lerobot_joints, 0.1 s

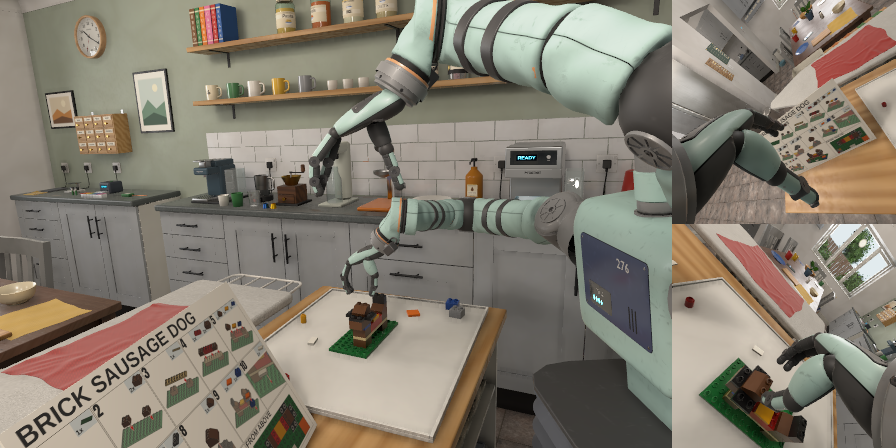R joints 48 77 -30 124 87 -111 113, 488 -324 996, 3 1 -100, 90 -43 2, 40, tips 13 13 104, 20 66 105, 5 66 105. L joints 138 61 -83 92 134 -108 95, 486 107 1300, 0 0 -100, -100 0 0, 81, tips 13 10 103, 18 -89 104, 3 -90 105. Torso joints 235. Base. Camera 494 699 1385, 4 -97 -22, -100 -3 -6
{"right_j1.pos": 47.7, "right_j2.pos": 77.1, "right_j3.pos": -30.1, "right_j4.pos": 124.2, "right_j5.pos": 87.2, "right_j6.pos": -111.1, "right_j7.pos": 112.8, "right_grip.pos": 50, "right_thumb_x.pos": 12.6, "right_thumb_y.pos": 12.6, "right_thumb_z.pos": 104.2, "right_index_x.pos": 19.7, "right_index_y.pos": 65.7, "right_index_z.pos": 105.2, "right_middle_x.pos": 5.0, "right_middle_y.pos": 65.6, "right_middle_z.pos": 105.1, "left_j1.pos": 137.7, "left_j2.pos": 61.1, "left_j3.pos": -83.3, "left_j4.pos": 92.2, "left_j5.pos": 133.7, "left_j6.pos": -107.6, "left_j7.pos": 95.5, "left_grip.pos": 100, "left_thumb_x.pos": 12.7, "left_thumb_y.pos": 10.3, "left_thumb_z.pos": 103.3, "left_index_x.pos": 17.8, "left_index_y.pos": -89.1, "left_index_z.pos": 104.3, "left_middle_x.pos": 3.4, "left_middle_y.pos": -89.6, "left_middle_z.pos": 105.2, "t1.pos": 234.7, "forward.pos": 0.0, "left.pos": 0.0, "turn_left.pos": 0.0}

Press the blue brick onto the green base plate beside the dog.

{"right_j1.pos": 47.5, "right_j2.pos": 77.1, "right_j3.pos": -30.0, "right_j4.pos": 124.1, "right_j5.pos": 87.1, "right_j6.pos": -110.9, "right_j7.pos": 112.6, "right_grip.pos": 50, "right_thumb_x.pos": 12.4, "right_thumb_y.pos": 12.7, "right_thumb_z.pos": 104.2, "right_index_x.pos": 19.7, "right_index_y.pos": 66.1, "right_index_z.pos": 105.2, "right_middle_x.pos": 4.9, "right_middle_y.pos": 65.7, "right_middle_z.pos": 105.0, "left_j1.pos": 137.7, "left_j2.pos": 60.9, "left_j3.pos": -83.4, "left_j4.pos": 92.1, "left_j5.pos": 133.7, "left_j6.pos": -107.6, "left_j7.pos": 95.6, "left_grip.pos": 100, "left_thumb_x.pos": 12.7, "left_thumb_y.pos": 10.3, "left_thumb_z.pos": 103.3, "left_index_x.pos": 17.8, "left_index_y.pos": -89.1, "left_index_z.pos": 104.3, "left_middle_x.pos": 3.4, "left_middle_y.pos": -89.6, "left_middle_z.pos": 105.2, "t1.pos": 234.7, "forward.pos": 0.0, "left.pos": -1.5, "turn_left.pos": -0.4}
